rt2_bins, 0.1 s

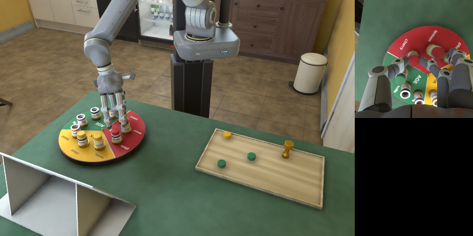R 372 -398 88, 10 19 -98, 97 -24 5, 24, tips 0 -24 175, 30 94 176, 0 23 178, -30 94 176. Base. Camera 1351 -338 769, -78 14 -60, 18 98 -1

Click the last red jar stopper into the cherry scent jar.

0 128 128 132 128 128 128 210 128 127 128 128 128 128 128 129 128 128 128 128 128 128 128
